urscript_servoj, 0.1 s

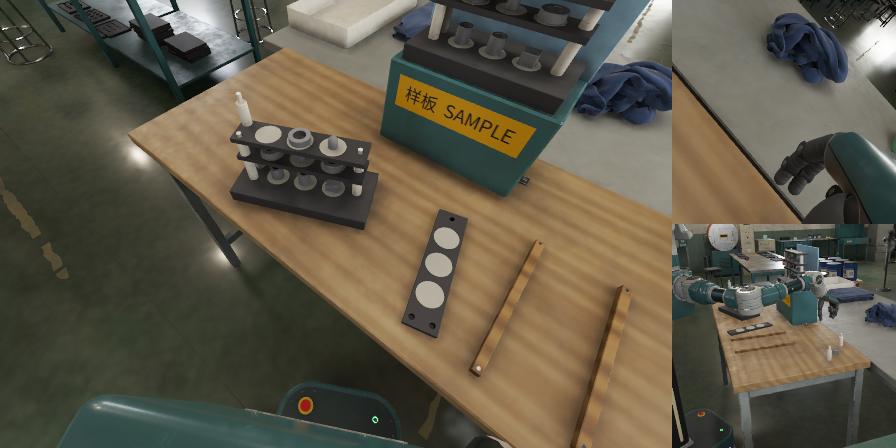R joints 95 88 -88 80 85 -62 7, 505 -581 136, -3 0 -100, 97 -23 -3, 54, tips 15 12 124, 24 81 125, 6 81 125, -10 41 66, -21 39 60. Torso joints 616. Base. Camera 121 6 504, 54 10 -83, 17 -99 0
servoj([1.6501, 1.5352, -1.5300, 1.4033, 1.4774, -1.0746, 0.1149])
rq_move(112)
set_thumb([0.015, 0.012, 0.124])
set_index([0.024, 0.081, 0.125])
set_middle([0.006, 0.081, 0.125])
set_ring([-0.010, 0.041, 0.066])
set_little([-0.021, 0.039, 0.060])
set_torso([0.616])
set_base([0.000, 0.000, 0.0000])

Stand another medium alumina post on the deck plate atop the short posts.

servoj([1.6144, 1.4792, -1.5203, 1.1850, 1.5487, -1.0289, -0.0372])
set_ring([-0.010, 0.040, 0.065])
set_little([-0.021, 0.039, 0.059])
set_base([0.000, 0.000, -0.0001])
